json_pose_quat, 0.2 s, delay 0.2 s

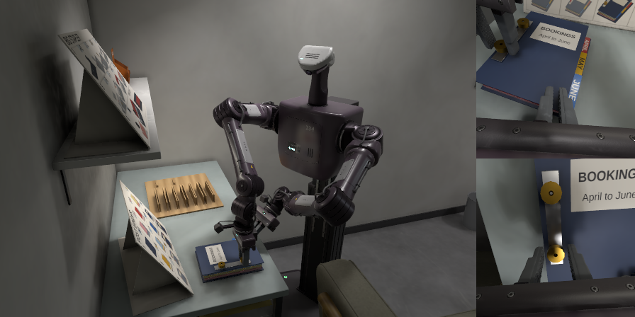R 477 33 56, 0 0 -100, -43 -90 0, 34. L 370 -47 52, 78 -16 -61, -20 -98 0, 7. Base. Camera 1115 687 834, -63 -67 -40, -73 68 0
{"right": {"position": [0.477, 0.033, 0.056], "rotation": [0.001, 0.975, -0.222, 0.000], "gripper": 0.034}, "left": {"position": [0.370, -0.047, 0.052], "rotation": [0.045, 0.893, -0.091, 0.439], "gripper": 0.007}, "base": [0.000, 0.000, 0.000]}

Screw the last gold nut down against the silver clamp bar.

{"right": {"position": [0.477, 0.033, 0.057], "rotation": [0.001, 0.998, -0.064, 0.000], "gripper": 0.000}, "left": {"position": [0.370, -0.046, 0.048], "rotation": [0.044, 0.895, -0.092, 0.435], "gripper": 0.009}}
